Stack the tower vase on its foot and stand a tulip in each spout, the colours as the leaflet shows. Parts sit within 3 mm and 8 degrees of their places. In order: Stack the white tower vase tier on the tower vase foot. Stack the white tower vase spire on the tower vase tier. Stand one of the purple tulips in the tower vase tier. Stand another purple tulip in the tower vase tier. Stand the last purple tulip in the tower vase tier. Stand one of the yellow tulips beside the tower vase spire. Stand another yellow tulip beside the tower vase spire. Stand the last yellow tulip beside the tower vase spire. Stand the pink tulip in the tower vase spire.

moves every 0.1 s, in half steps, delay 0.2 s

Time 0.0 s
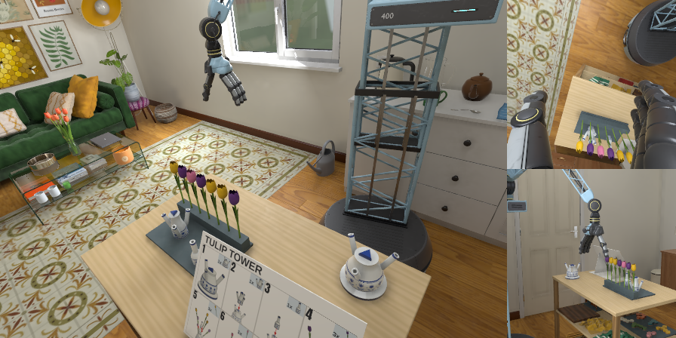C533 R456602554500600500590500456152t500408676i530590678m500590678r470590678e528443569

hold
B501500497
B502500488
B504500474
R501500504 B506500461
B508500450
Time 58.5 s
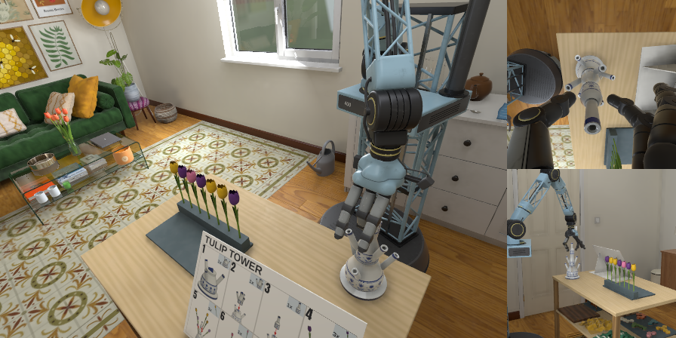C533 R561628382498600499428498430059t500458676i530614665m500540678r470612666e573472462

R420446554500506500500i500505496r500503497
R413454556500506500500r500504496
R409458555500506500500r500503497
R405464554500506500500r500504496
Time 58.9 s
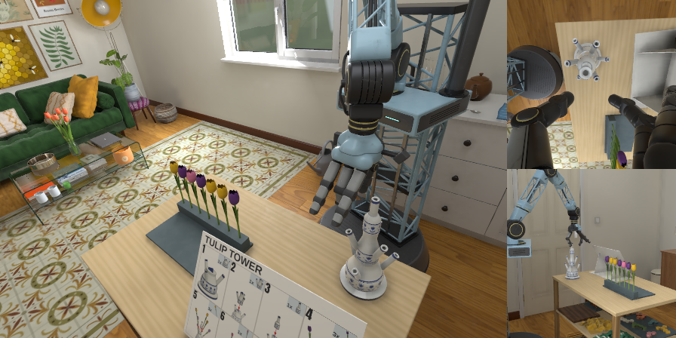C533 R546616392498600498426497433061t500457676i530624657m500541678r470622659e572466475

R401468552500506500500
R401472548500506500500
R399476545500506500500
R395482540500506500500
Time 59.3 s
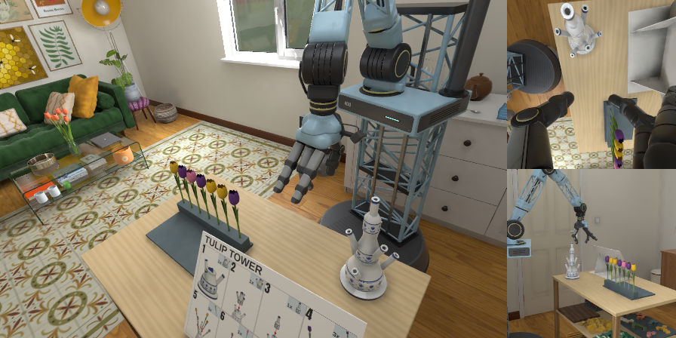C533 R527608403498600498423497436061t500457676i530625657m500541678r470622660e568464484

R392490537500506500500
R390502534502506501500e448522513
R392510535500506500500
R394520535500506500500
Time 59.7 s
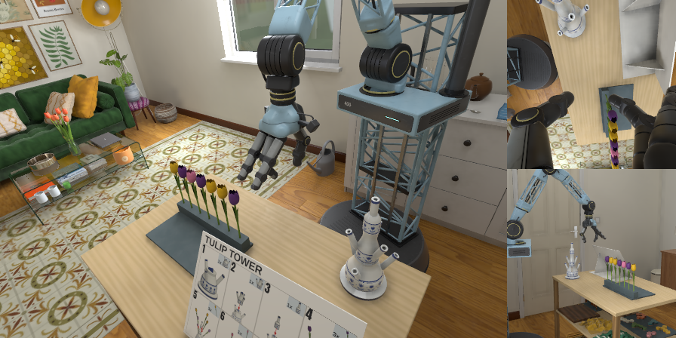C533 R505605411498600498420497440061t500457676i530625657m500541678r470622660e560467488

R396526536499506502500
R400536535499506502500
R407546533499506502500
R431558526499504502500
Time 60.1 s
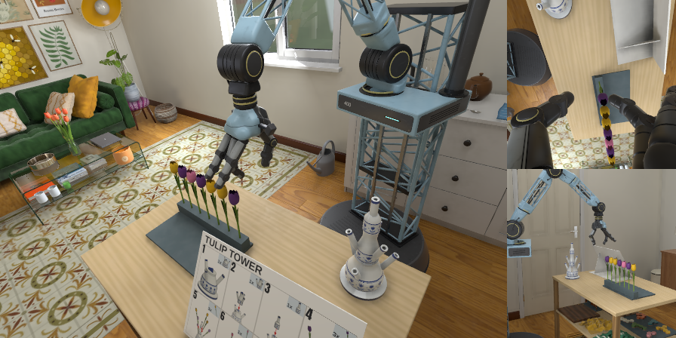C533 R483609418499600498418498443061t500457676i530625657m500541678r470622660e547474489

R460560514499504502500
R484548505
R496530501
R500514500
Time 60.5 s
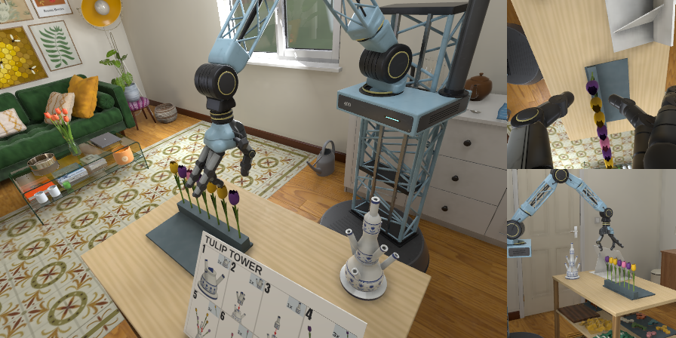C533 R470621423499600498416498446061t500457676i530625657m500541678r470622660e538482487

hold
hold
hold
R500518500t500503500m500497500r500503497
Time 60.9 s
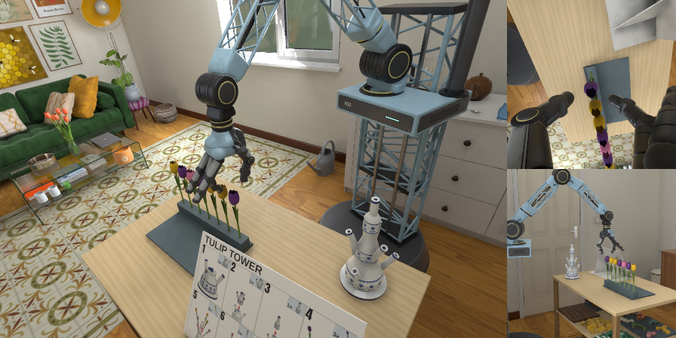C533 R470624423498600498416497446061t500457676i530625657m500541678r470622660e538482487

R500536500t500507500m500493500
R498556499t500510500m500490500
R498560499t500512500m500489500
R500550500t500512500m500489500
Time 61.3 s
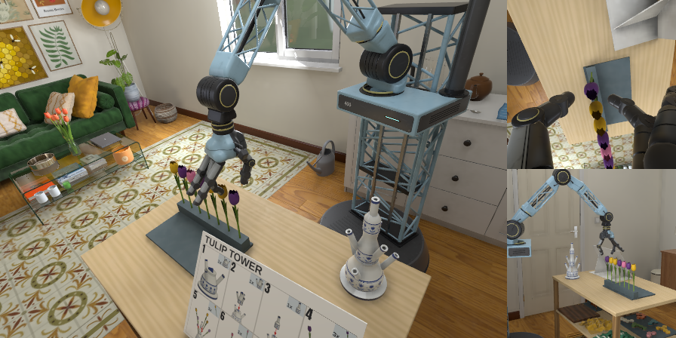C533 R470629423498600498416497446053t500460676i530625657m500537678r470621660e535485485

R500532500t500505500m500497500
R500512500t500505499i500499501m500493498r500503497
R500504500t500509497i500496504m500485495r500499500
Rt500515495i500492507m500477492r500496503
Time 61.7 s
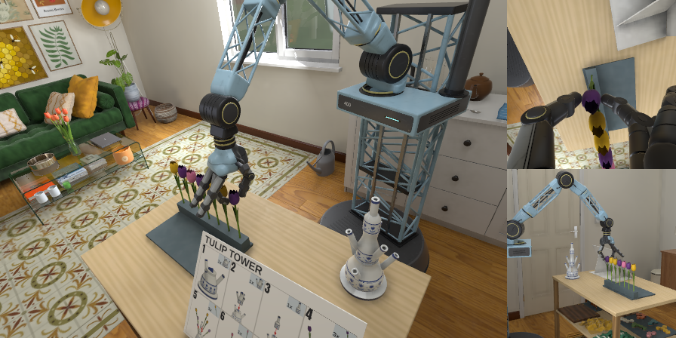C533 R470638423498600498416497446033t500471676i530625657m500527678r470621661e532489483

Ri500491507r500494505
Rt500515495i500492506m500478492r500495503
Ri500492506r500497502
Ri500492505r500497502
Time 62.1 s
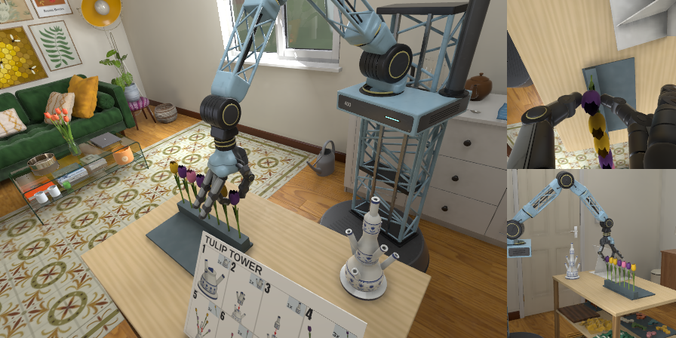C533 R470638423498600498416497446029t500472675i530616665m500525677r470612667e532489483

Ri500492505r500493504
Rr500494503
Ri500494503r500495503
R499496502i500494503r500495503
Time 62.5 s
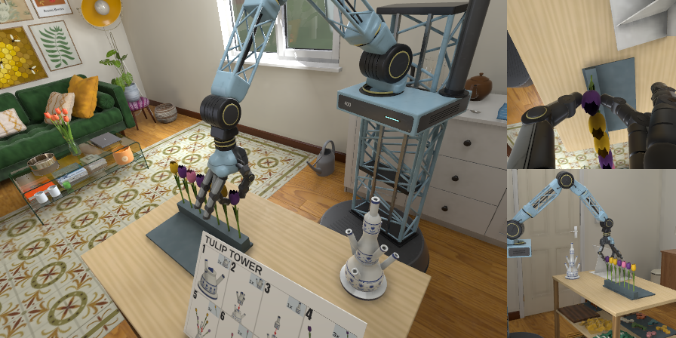C533 R470638423498600498416497446029t500473675i530606671m500525677r470606671e532489483

R499480502i500494503r500494503
R502460501i500494503r500497501
R504444499i500495502r500498501
R509440499r500497501
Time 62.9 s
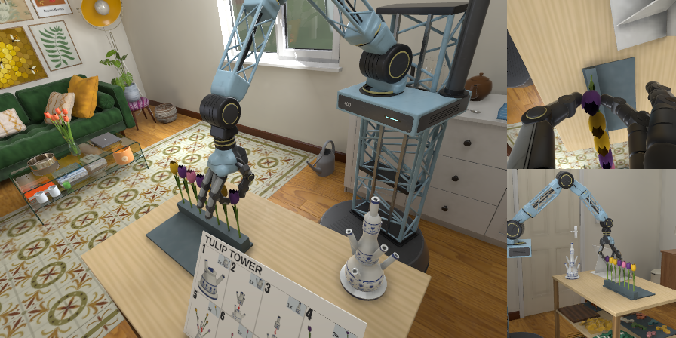C533 R470635423498600498416497446029t500472675i530600674m500525677r470599675e534487484

R533454494
R561472488
R588480480501500503500i500499500m500479493r500498501e550462495
R600478477
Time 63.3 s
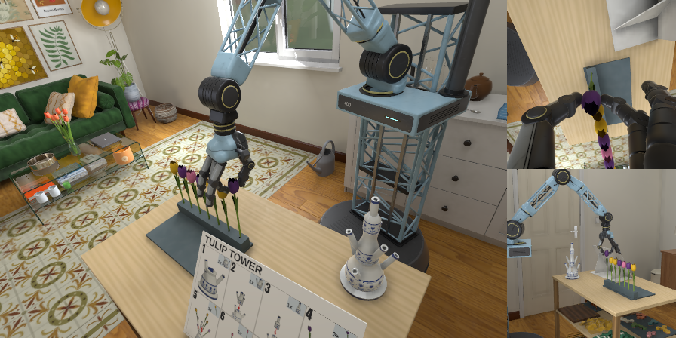C533 R474625422498600497416496446029t500472675i530595676m500525677r470596676e541480486

R608476476501500504500
R608478476501500504500
R608478476503500503500
R608476478503500503500
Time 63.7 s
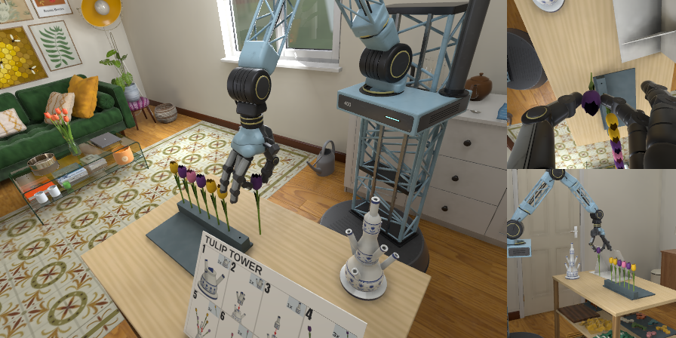C533 R495621418494600498416494446029t500473675i530594676m500525677r470594677e555471484

R608476478503500505500
R610474478503500505500
R610474478503500505500
R607474480502500507500
